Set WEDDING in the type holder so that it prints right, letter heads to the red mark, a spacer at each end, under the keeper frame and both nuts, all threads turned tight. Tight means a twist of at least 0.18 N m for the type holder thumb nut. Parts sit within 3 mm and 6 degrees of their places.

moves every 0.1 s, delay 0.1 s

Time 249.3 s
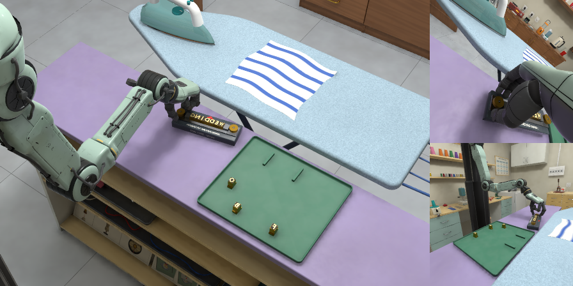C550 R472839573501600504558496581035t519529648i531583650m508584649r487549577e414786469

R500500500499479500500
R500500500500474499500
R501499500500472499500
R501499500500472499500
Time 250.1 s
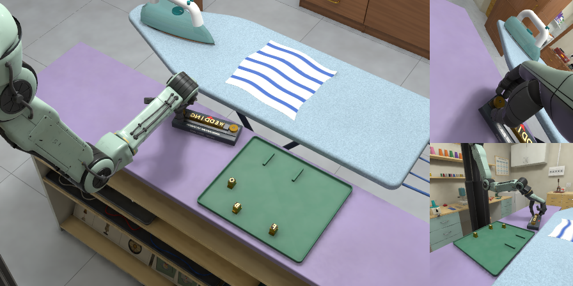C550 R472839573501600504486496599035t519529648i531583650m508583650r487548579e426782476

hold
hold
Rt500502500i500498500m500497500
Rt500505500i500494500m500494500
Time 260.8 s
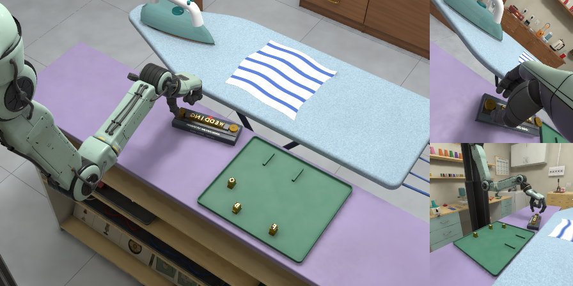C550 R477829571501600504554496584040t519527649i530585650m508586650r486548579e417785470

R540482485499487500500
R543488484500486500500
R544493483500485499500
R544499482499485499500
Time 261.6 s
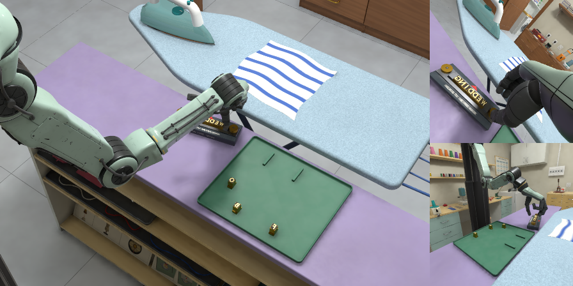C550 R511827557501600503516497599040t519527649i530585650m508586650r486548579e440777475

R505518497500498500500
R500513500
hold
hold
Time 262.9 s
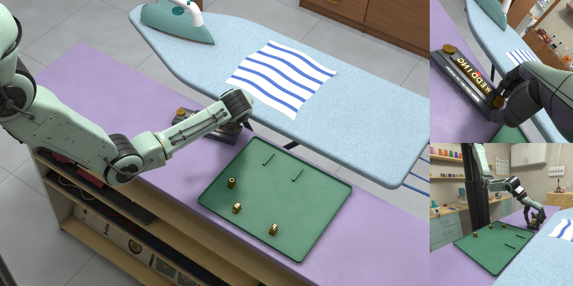C550 R512839556502600502514497599040t519527649i530585650m508586650r486548579e441777475

R500500500t500503500i500498500m500499500
Rt500506500i500495500m500495500
Rt500509500i500492500m500492500
Rt500511500i500490500m500490500
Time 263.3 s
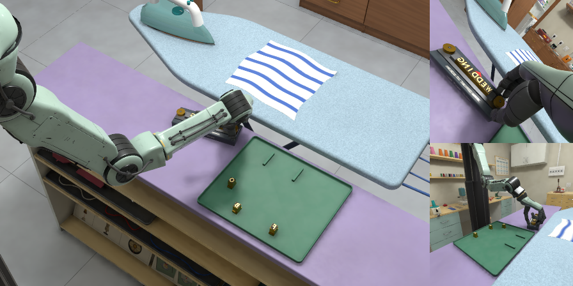C550 R512839556502600502514497599033t519531649i530582650m508583650r486548579e441777475

Rt500511500i500489500m500489500
Rt501502499i500499499m500500499
Rt502514494i499494497m500497497r500500498
Rt504529488i498487494m500491494r500500496
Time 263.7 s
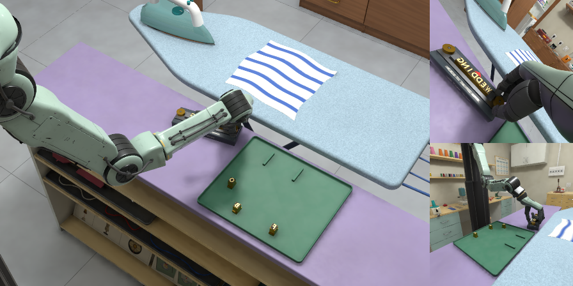C550 R512839556502600502514497599021t519536649i531577650m508576650r486548579e441777475

R500500500500501500500t505536484i497481493m499485493
R500499501501508500500r500500496
R499499501501515500500t504535485i497480493m499486494r500500497
R499499501500517500500r500500497
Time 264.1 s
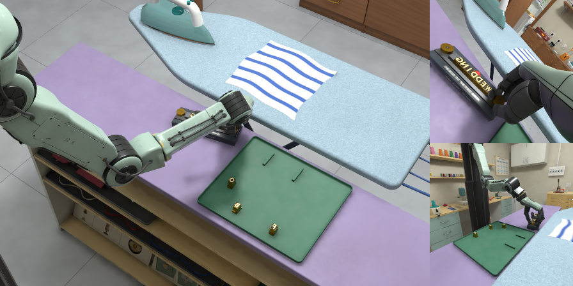C550 R512839556502600503523497597016t520540647i530576649m507573648r486548575e438779474

R500499501500518501500r500501497
R500499501500519500500r500501497
R500499501500519500500
R501499501501518500500r500501497
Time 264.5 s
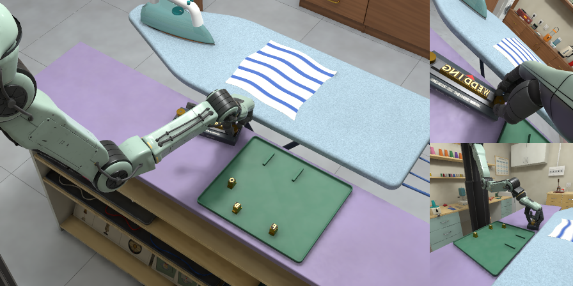C550 R512839556502600502548497587016t519540648i530575649m507573648r486549571e433781473

R501499501501518500500
R501499501500518500500
R501499501500518500500r500502499
R501499501500518500500
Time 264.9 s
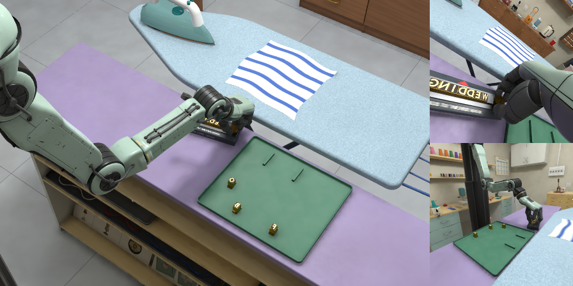C550 R512839556501600503570497571016t519540648i530575649m507573648r486550568e429782473

R501498500500517500500
R501498500500511499500
R501499500500504499500
hold
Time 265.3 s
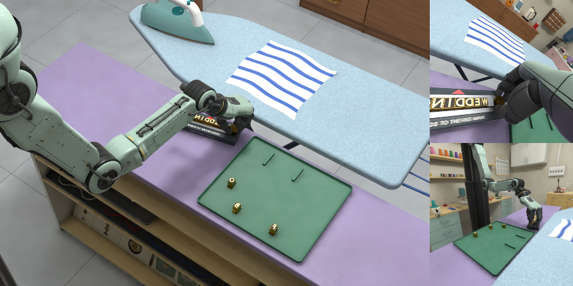C550 R512839556502600502583497556016t516539648i530574649m507574648r486552568e427782473

hold
Rt504519494i499491497m500493497
Rt499500500i499500500m500499500
Rt500499500i500501500m500501500
hold
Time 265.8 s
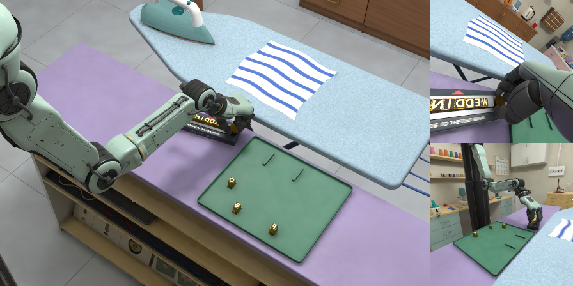C550 R512839556502600503583497556019t516537648i530576649m507575649r486552568e428782473

Rt500500499i500501500m500501500
Ri500501500m500501500
Rt500496500i500505500m500505500r500500501
Rt502491500i500508500m500507500r500498505
Rt503492501m501506501r500497508
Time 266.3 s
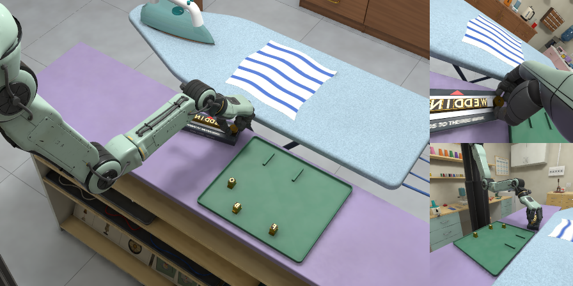C550 R512839556502600503583497556025t516535648i530579649m507578648r486552568e428782473

Rt503496501i500503500r500497508
R500500500500494500500i500499501r500499506
R500500500500484500500r500500504
R500500500500477500500
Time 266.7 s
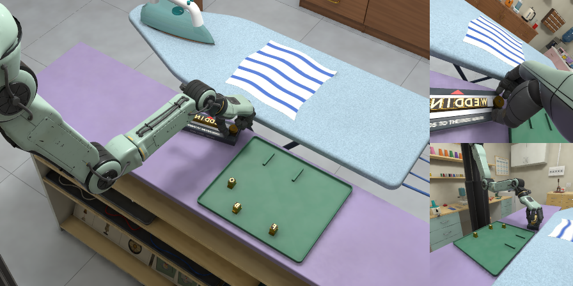C550 R512839556502600503579497561035t519529649i530583650m508583649r486549578e429782473

R500500500500474499500
R500500500500473499500
R500500500500472500500
R500499500499472500500
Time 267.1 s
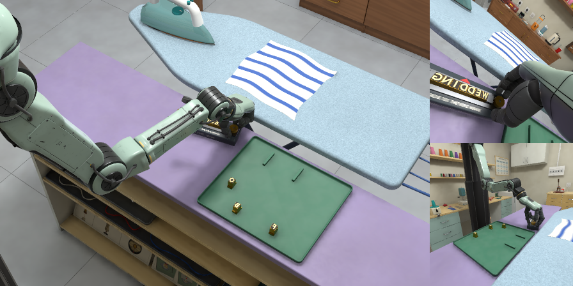C550 R512839556502600503549496587035t519529649i530583650m508583649r486549579e434780473

R500500500499471500500
R500500500500478500500
R501499499501490500500
hold
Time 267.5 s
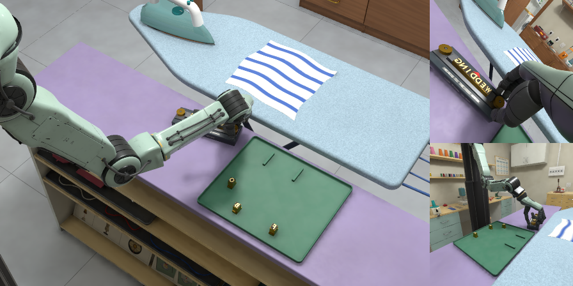C550 R512839556502600503515497599035t519529649i530583650m508583649r486549579e441777475

R499499500i500498499
Rt501504500i500495499m500497500
Rt501507500i500492500m500494501
Rt500510500i500490500m500491500
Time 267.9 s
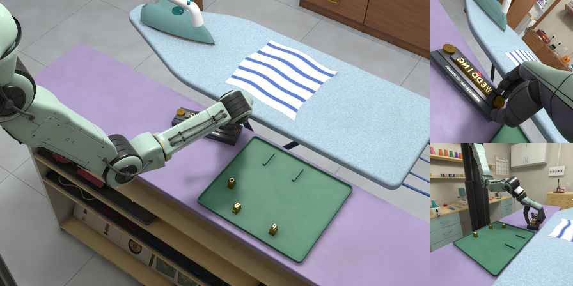C550 R512839556502600503514496599031t519531649i530579650m508581649r486549579e441777475

Rt500511500i500493500m500489500
Rt500503499i500499499m500499499
Rt502517493i499492496m499495496r500500498
Rt504531487i498484494m499489493r500500496
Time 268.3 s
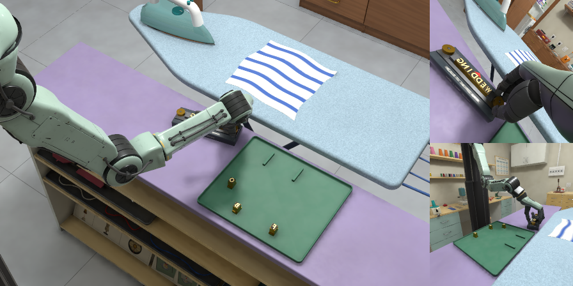C550 R512838556502600503514496599021t519536649i531576650m508575650r486549579e441777475

Rt504535485i497481493m499485493
R500499501500505500500t504535485i497479493m499484493r500500497
R500500501500512501500r500500497
R499499501500516501500r500500497
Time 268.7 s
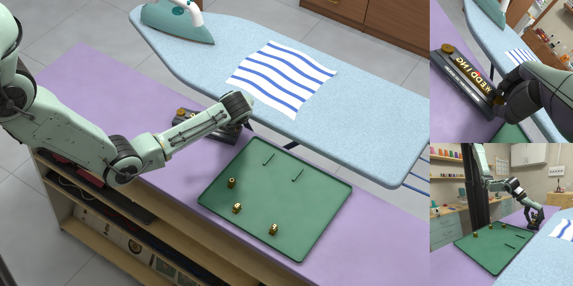C550 R512839556502600503520496598016t520539647i531575649m507573648r486549575e439778474

R499499500500518500500t505535485m500486494r500501497
R500500500500518500500r500501497
R500500500500518500500
R500500500500518500500m499485493r500501497
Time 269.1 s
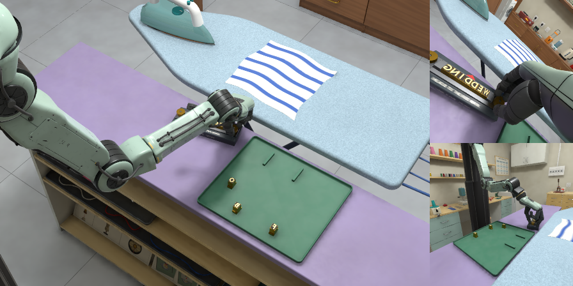C550 R512839556501600503546497589016t518539647i532574649m508573649r486550571e433781473

R500500500500518500500
R500500500500514500500
Rt509535485r500501499
hold
